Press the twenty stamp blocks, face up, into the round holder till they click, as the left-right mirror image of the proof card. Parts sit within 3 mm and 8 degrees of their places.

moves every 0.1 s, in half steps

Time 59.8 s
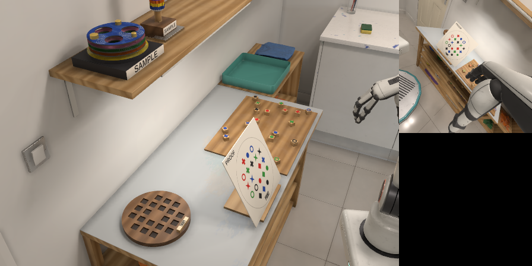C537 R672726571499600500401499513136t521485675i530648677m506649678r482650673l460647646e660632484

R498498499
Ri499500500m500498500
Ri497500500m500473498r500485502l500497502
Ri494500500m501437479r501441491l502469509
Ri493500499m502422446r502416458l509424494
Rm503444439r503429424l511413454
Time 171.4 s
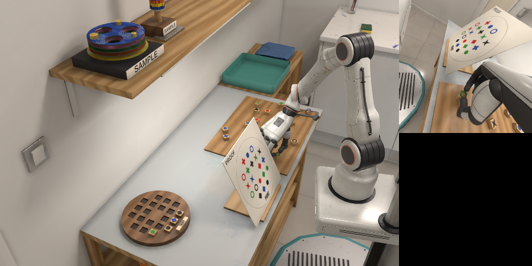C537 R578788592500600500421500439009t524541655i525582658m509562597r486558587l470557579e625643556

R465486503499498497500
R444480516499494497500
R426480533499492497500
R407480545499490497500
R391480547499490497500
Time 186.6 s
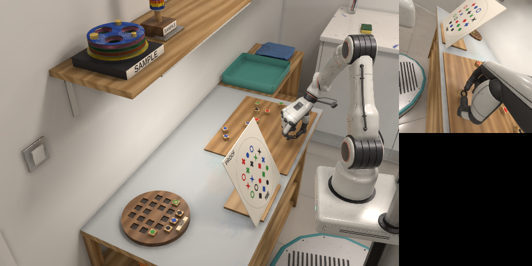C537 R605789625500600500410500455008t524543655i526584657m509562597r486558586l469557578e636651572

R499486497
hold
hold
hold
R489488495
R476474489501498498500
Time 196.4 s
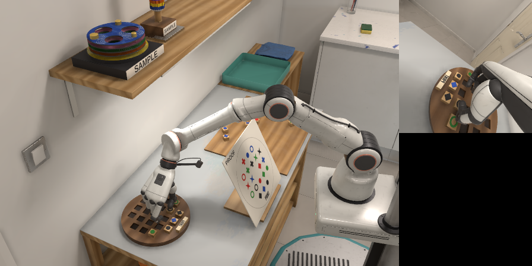C537 R461793512500600502451502413029t523530660i524600656m508562605r486557594l470555585e563677531

R521470585496526502500t500501497
R525474604497532501500t500504494
R531480615498536499500
R533484619500540500500t500502497
R537486619500540500500
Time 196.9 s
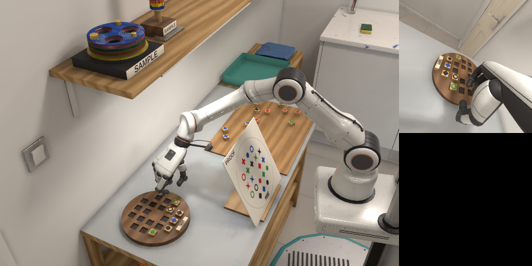C537 R468787541500600500426500433027t523533655i524600656m508562605r486557594l470555585e573667541

R540486619500540500500t500500499
R542488620503542499500
R544488616503542499500
R545490610501542498500
R548492607503542499500
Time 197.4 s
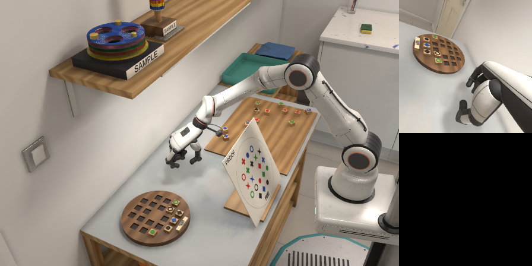C537 R479784573500600499406499467027t523533655i524600656m508562605r486557594l470555585e584659549

R551492605503542499500
R554492604503542499500
R554492601503544499500
R556494598501542498500
R557494596503542499500
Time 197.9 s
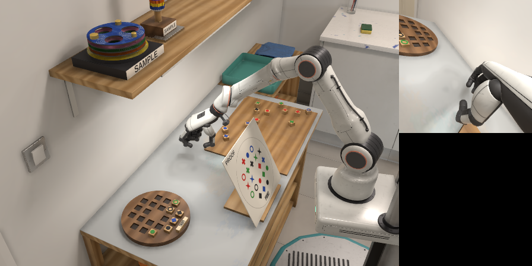C537 R494782602499600499400499508027t523533655i524600656m508562605r486557594l470555585e593655555

R559496593503542499500
R560496591504542498500
R563496591502542497500
R563496586501542498500
R566496583503542499500
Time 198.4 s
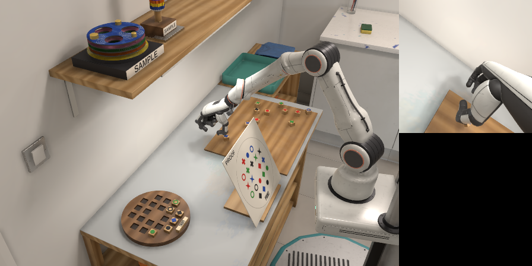C537 R511781627499600498412500547027t523533655i524600656m508562605r486557594l470555585e600653559

R563498576504540498500
R560498570504536498500
R557498563503534499500
R552500555503530499500
R552500552502530497500
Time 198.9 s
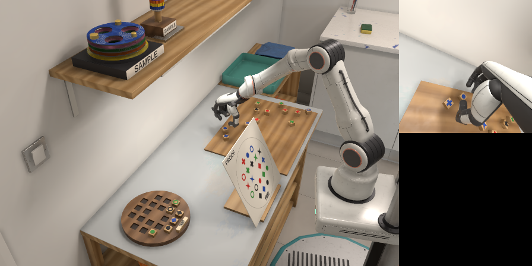C537 R526781646499600499433500574027t523533655i524600656m508562605r486557594l470555585e604652562

R550500551502528497500
R555500552503530499500
R558500554503532499500
R561500556501532498500
R568500561501536498500
